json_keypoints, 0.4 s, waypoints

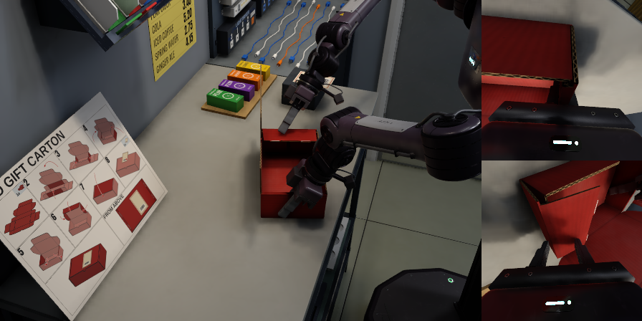R 541 -174 83, 55 43 -72, 9 82 56, 50. L 569 83 24, 51 -5 -86, 9 100 0, 9. Base. Camera 727 1039 891, -5 -80 -60, -100 6 -1
{"right": {"points": [475.4, -225.5, 169.1, 537.9, -202.9, 63.2, 544.3, -145.1, 102.6]}, "left": {"points": [507.8, 88.4, 127.2, 570.1, 97.1, 24.0, 567.4, 68.1, 24.0]}, "base": [0.0, 0.0, 0.000]}

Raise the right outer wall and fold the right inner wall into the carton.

{"right": {"points": [484.7, -198.5, 152.6, 544.4, -201.1, 42.8, 550.6, -135.8, 66.9]}, "left": {"points": [505.2, 87.1, 122.9, 568.9, 90.2, 20.7, 566.8, 70.3, 20.8]}, "base": [0.0, 0.0, 0.001]}
